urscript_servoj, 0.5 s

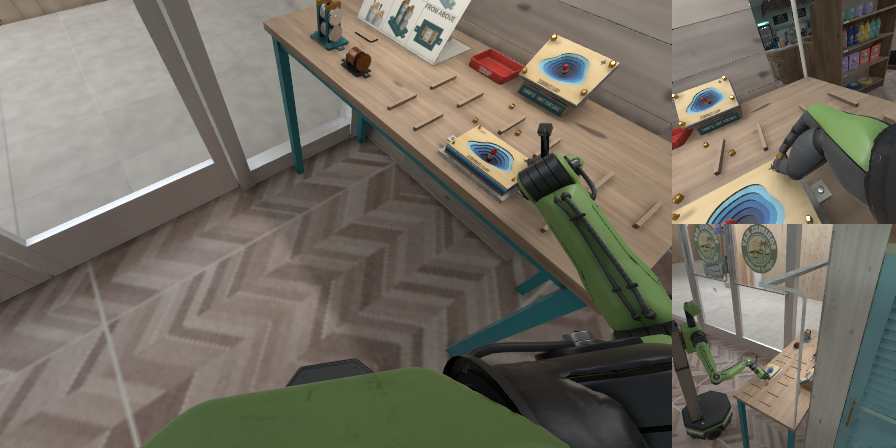R joints 2 52 104 -77 131, 521 -539 52, 74 -14 -66, -18 -98 0, 3, tips 16 34 124, 16 60 125, 7 44 66, -10 42 59. Torso joints 659. Base. Head -8 58. Camera 118 -10 540, 53 -7 -85, -14 -99 0
servoj([0.0307, 0.9155, 1.8166, -1.3354, 2.2839])
rq_move(247)
set_thumb([0.016, 0.034, 0.124])
set_index([0.016, 0.060, 0.125])
set_middle([0.007, 0.044, 0.066])
set_ring([-0.010, 0.042, 0.059])
set_torso([0.659])
set_base([0.000, 0.000, 0.0000])
set_head([-0.1410, 1.0106])

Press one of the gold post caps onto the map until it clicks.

servoj([0.0316, 0.9154, 1.8158, -1.3355, 2.2833])
rq_move(239)
set_thumb([0.016, 0.032, 0.124])
set_index([0.016, 0.062, 0.125])
set_base([0.000, 0.000, -0.0001])
